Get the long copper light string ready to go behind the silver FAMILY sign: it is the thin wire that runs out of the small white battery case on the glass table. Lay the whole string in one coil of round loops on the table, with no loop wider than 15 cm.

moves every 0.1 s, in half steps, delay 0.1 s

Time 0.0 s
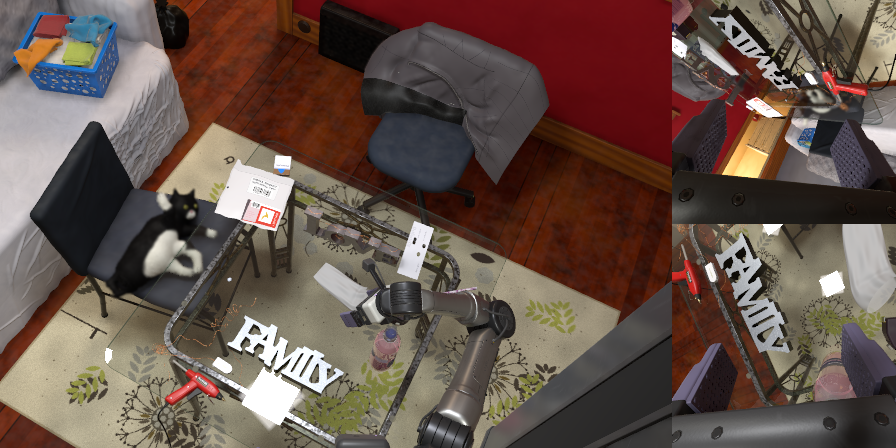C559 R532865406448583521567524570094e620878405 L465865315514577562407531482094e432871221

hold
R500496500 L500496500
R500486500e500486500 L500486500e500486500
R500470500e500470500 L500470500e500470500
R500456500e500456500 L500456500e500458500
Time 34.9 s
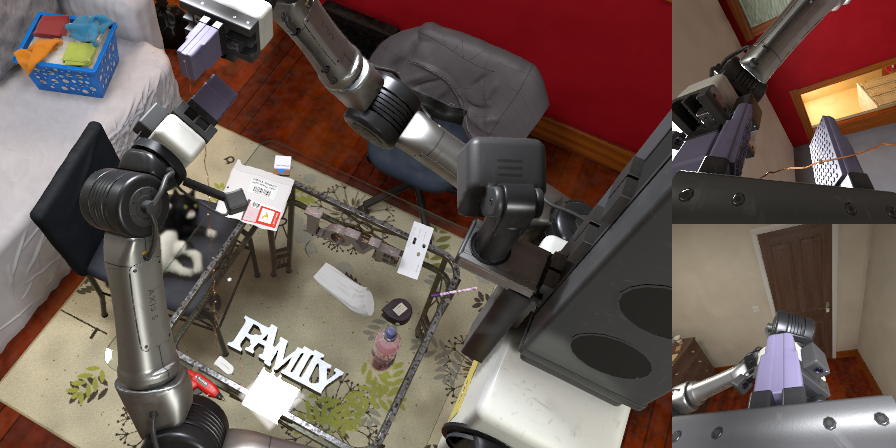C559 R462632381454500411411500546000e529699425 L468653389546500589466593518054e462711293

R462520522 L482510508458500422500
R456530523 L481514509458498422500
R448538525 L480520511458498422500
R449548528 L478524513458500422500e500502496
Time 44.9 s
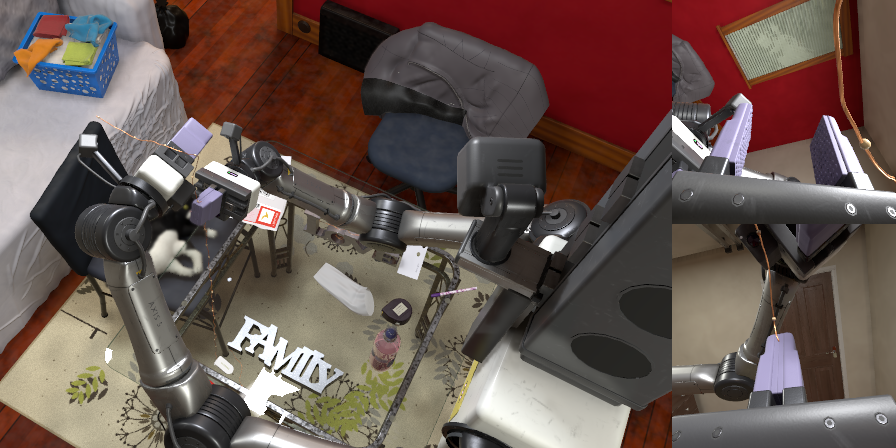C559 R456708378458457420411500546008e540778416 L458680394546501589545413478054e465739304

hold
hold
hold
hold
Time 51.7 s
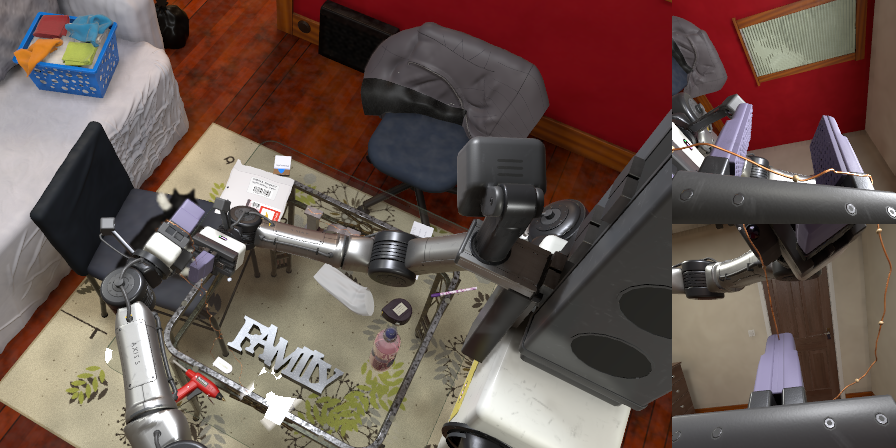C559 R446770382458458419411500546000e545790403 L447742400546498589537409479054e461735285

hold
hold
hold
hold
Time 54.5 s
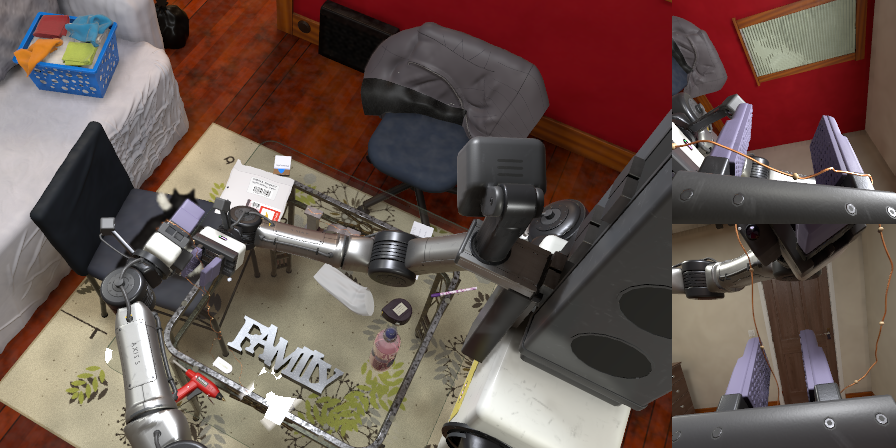C559 R446770382458458419411500546030e545790403 L447742400546498589537409479054e461735285

hold
hold
R502500508500500496500
R508502518503498488500
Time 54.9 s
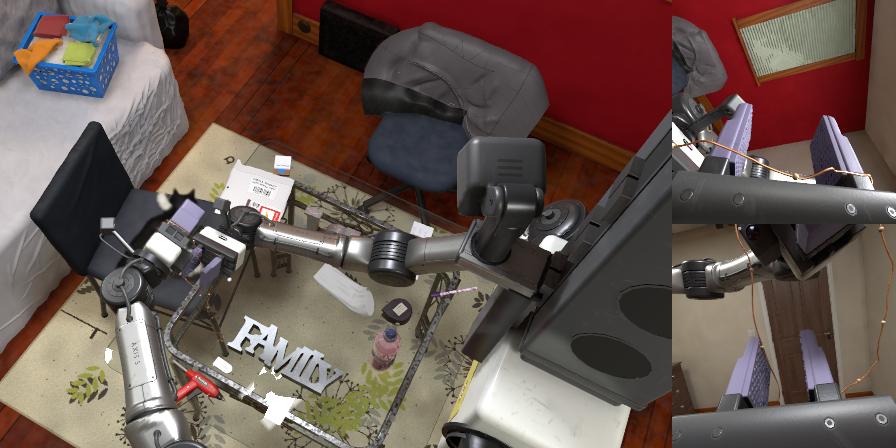C559 R446770382458458419411501546030e545790404 L447742400546499589537409479054e461735285

R519506539504496477500
R528508558504494465500
R530510571500494453500 L499498502501500505500
R528508570491492444500 L495496504506502513500
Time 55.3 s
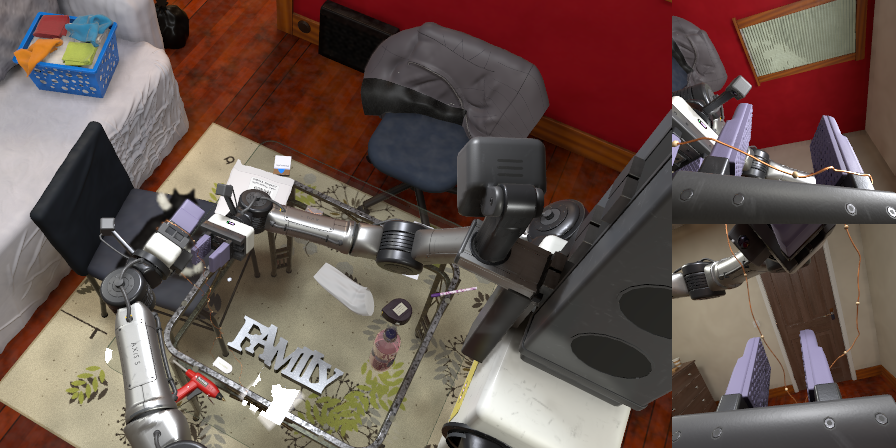C559 R451772393452471417412521543030e552791414 L447742400546499589538410479054e461735285

R522508562479492437500 L493492508513502526500
R517508554468492432500 L491490511518500536500
R511508548460494430500e527500532 L487486513524498546500
R511508544458494429500 L486484515528500551500
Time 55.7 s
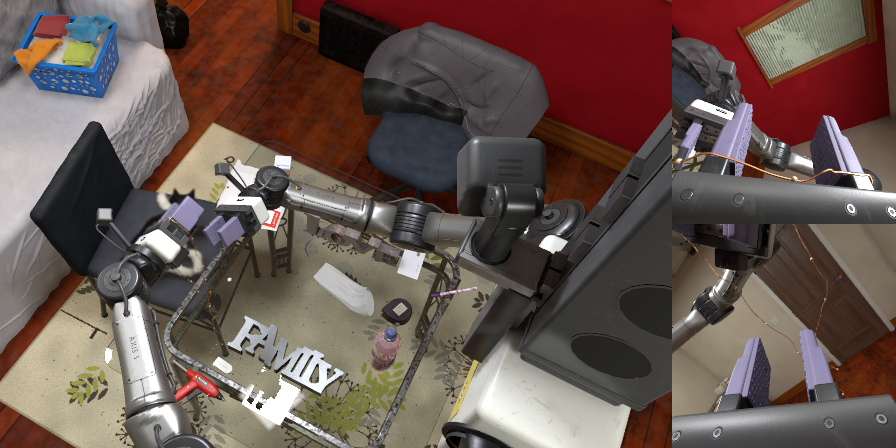C559 R454773405445479419432567529030e559791425 L445740402546500589559425469054e461736288

R510508546457494428500 L485482517529500554500
R510508546457496428500 L485482517529500554500
R510508546457496428500 L489484519527500553500
R510510546455494427500 L492486521524500549500
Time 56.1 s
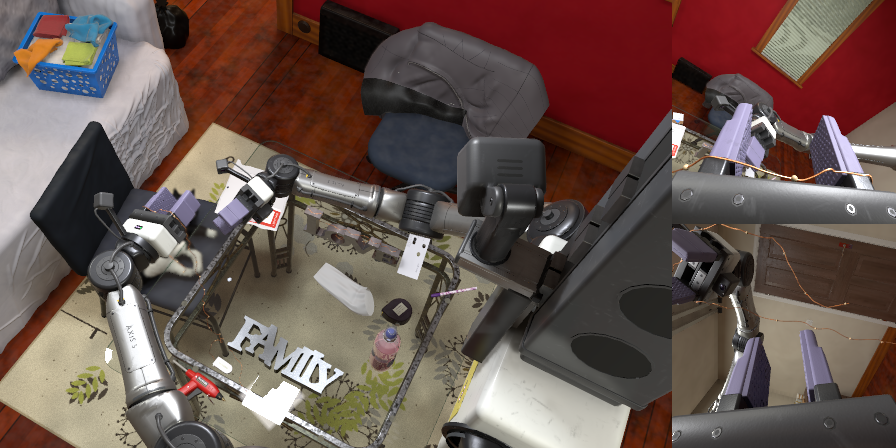C559 R456775414438485423476597501030e565788433 L442736405547500588581461457054e462737294

R510508543452496428500 L499488530521500540500
R508508537452498432500 L506492536516500528500
R508506533450500436500 L519496543509500517500
R508504530447502436500 L524500549506498510500
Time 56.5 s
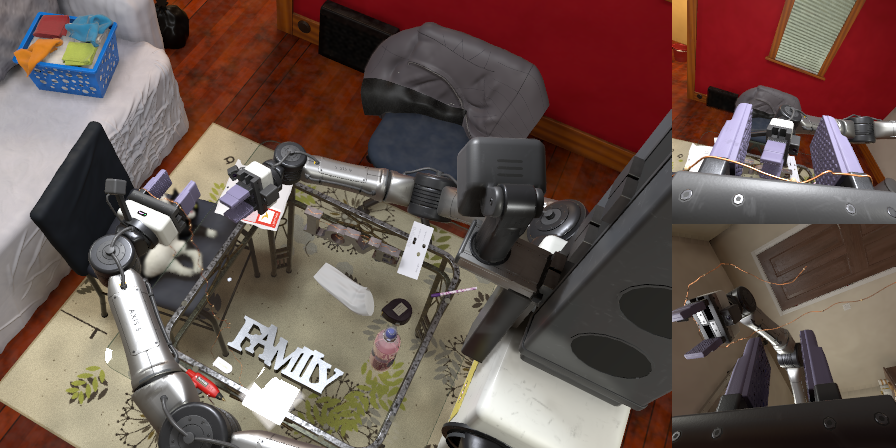C559 R458777423434491425525591467030e569784441 L444735413547500588587485454054e464737302

R506504529444502437500 L527500553505498508500
R506504529444502437500 L527502553503500506500
R506504529446504438500 L525500552503500506500
R506504529446504438500 L525500552503500506500
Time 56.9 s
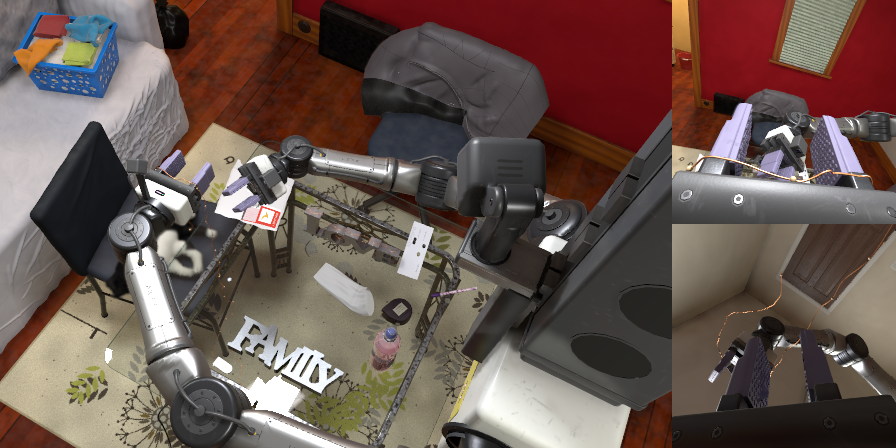C559 R459778429429494430558551437030e573780447 L449735424547500588588492454054e467737311

R506506525450502443500 L527500553503500506500
R506504522456502449500e509480519 L527498553505500508500
R504502516469502463500 L524500549503500506500
R503502511481502477500 L521502543503500506500
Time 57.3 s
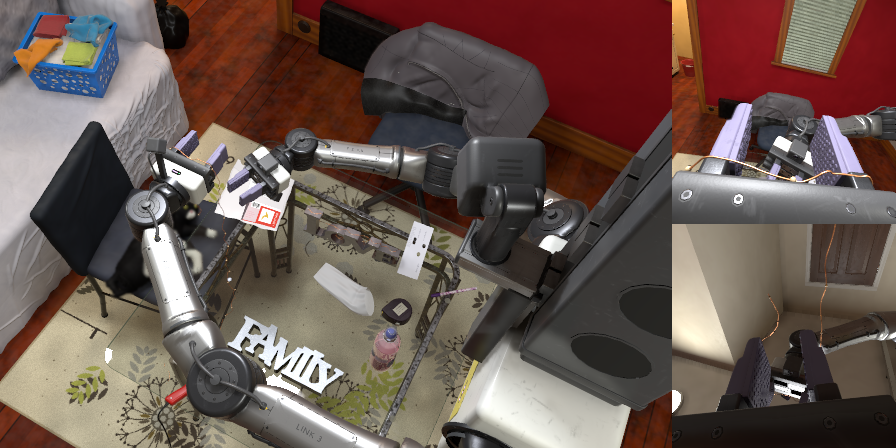C559 R461778433426499432568506427030e575776451 L454735435547500588588497453054e472736322

R500502504490500489500 L515500530
L509500519
L504500509
hold
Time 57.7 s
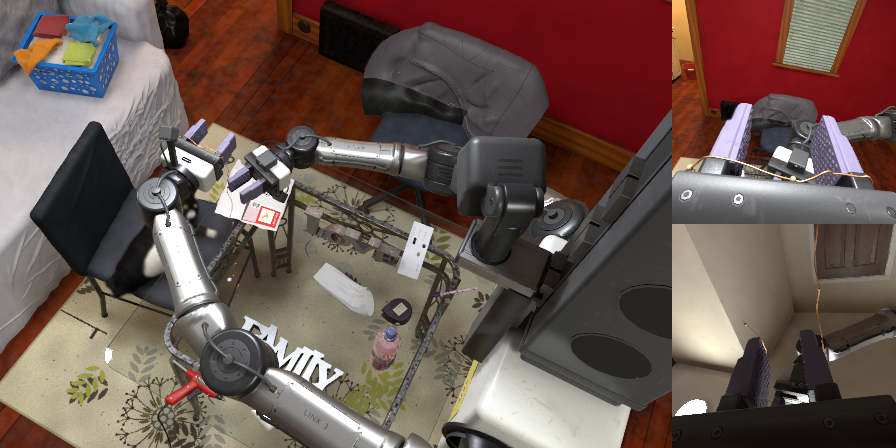C559 R461779434426500432568500426030e575776452 L457735439547500588588499453054e476735328

hold
hold
hold
hold
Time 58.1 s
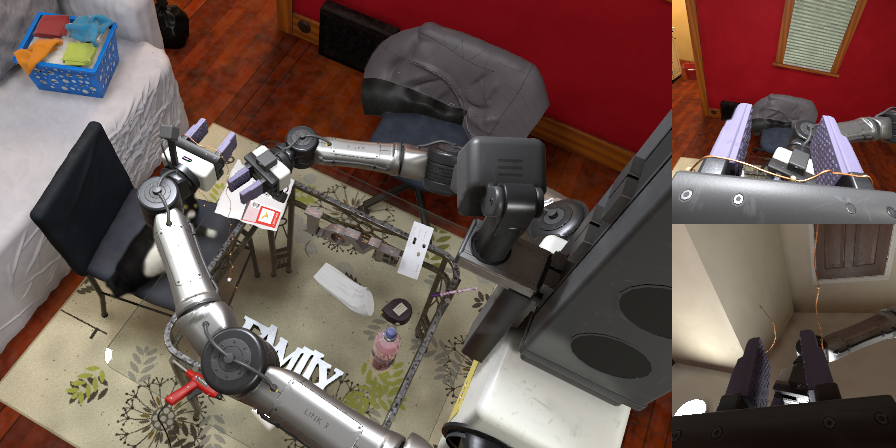C559 R461779434426500432568500426030e575776452 L457735439547500588588499453054e475735328

hold
hold
hold
hold
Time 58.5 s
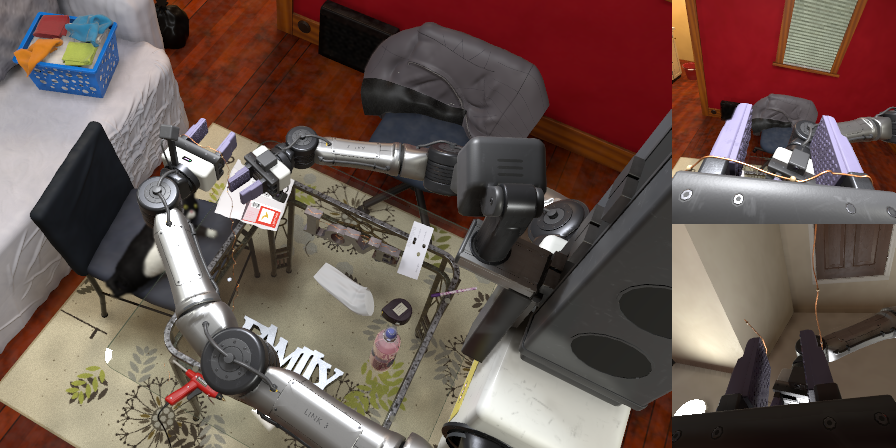C559 R461779434426500432568500426030e575776452 L457735439547500588588499453054e475735328

hold
hold
hold
hold
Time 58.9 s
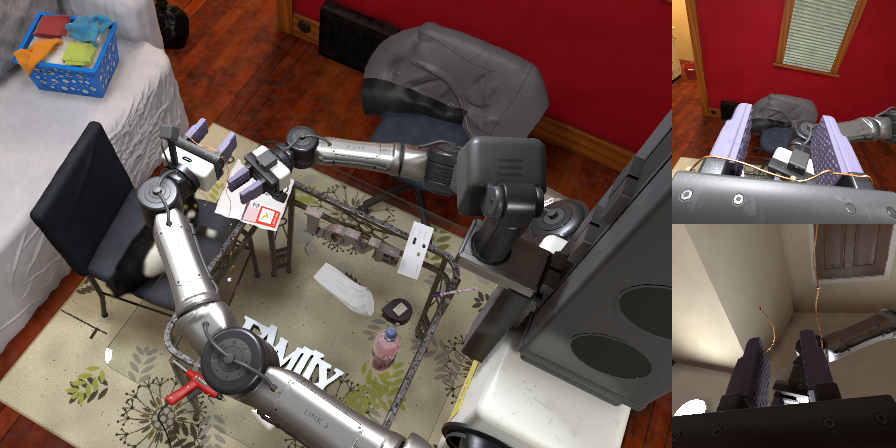C559 R461779434426500432568500426030e575776452 L457735439547500588588499453054e475735327

hold
hold
hold
hold
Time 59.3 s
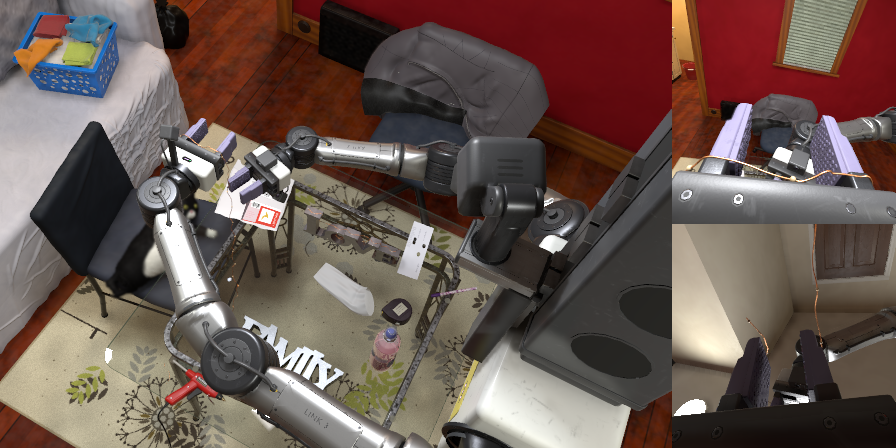C559 R461779434426500432568500426030e575776452 L457735439547500588588499453054e475735327

hold
hold
hold
hold
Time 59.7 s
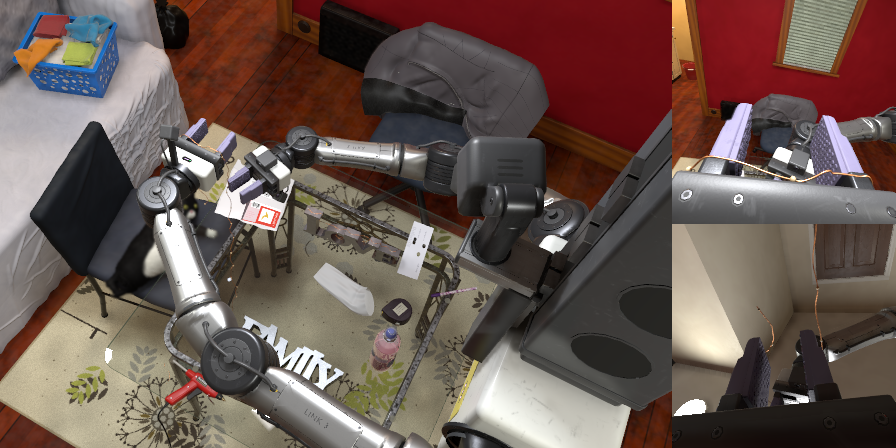C559 R461779434426500432568500426030e575776452 L457735439547500588588499453054e475735327

hold
hold
hold
hold
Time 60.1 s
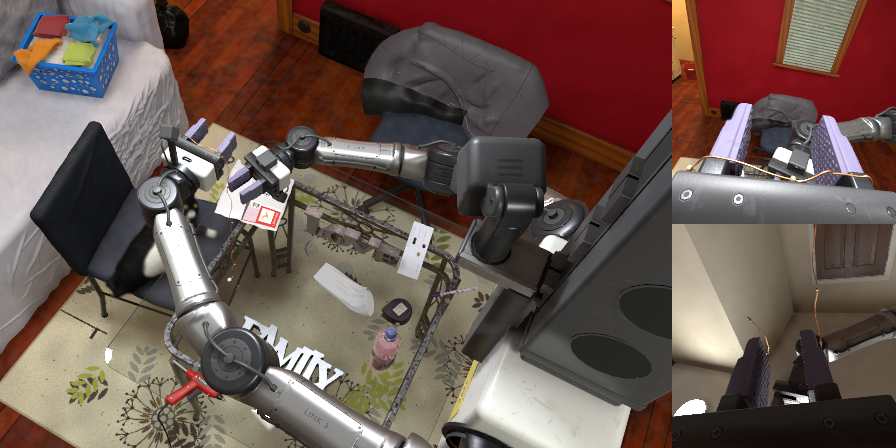C559 R461779434426500432568500426030e575776452 L457735439547500588588499453054e475735327

hold
hold
hold
hold
